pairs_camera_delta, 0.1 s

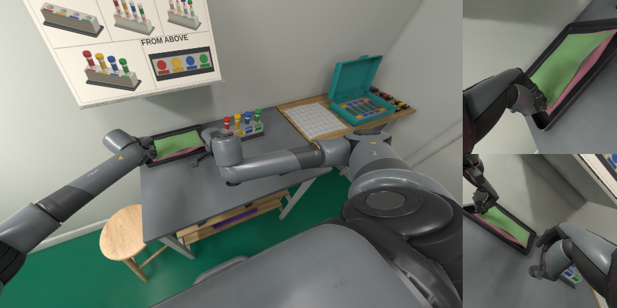R -82 -22 617, -10 40 91, -35 -87 35, 44, tips 17 17 123, 26 77 125, 6 77 125, -13 40 66. L -360 5 738, -1 64 77, 11 77 -63, 0, tips 16 -38 125, 24 -52 125, 6 -44 123, -14 -42 56. Base. Head -22 51. Camera 1411, 0 -63 -78

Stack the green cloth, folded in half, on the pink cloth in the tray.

R: position x=+0 y=+0 z=+0 thumb thumb_x=+0 thumb_y=+1 thumb_z=+0 index index_x=+0 index_y=-1 index_z=+0 middle middle_x=+0 middle_y=+0 middle_z=+0 ring ring_x=+0 ring_y=+0 ring_z=+0 | L: position x=+1 y=+1 z=-1 rotation rx=+0.0 ry=-1.1 rz=-1.4 thumb thumb_x=+2 thumb_y=-17 thumb_z=-5 index index_x=-1 index_y=+11 index_z=-4 middle middle_x=+0 middle_y=+2 middle_z=-1 ring ring_x=+0 ring_y=+0 ring_z=+0 | base forward=+0 left=+0 turn_left=+0.0
